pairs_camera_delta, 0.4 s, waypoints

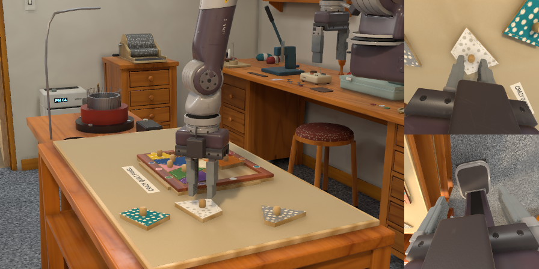R 351 -214 1507, 0 97 26, 77 -16 62, 94. L 0 109 1081, 0 97 26, -95 -9 31, 28. Base. Camera 1281, 0 -97 -26

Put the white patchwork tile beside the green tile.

R: position x=+0 y=+0 z=+0 | L: position x=+1 y=+19 z=+4 rotation rx=+0.0 ry=+0.0 rz=+0.2 | base forward=+0 left=+0 turn_left=+0.0
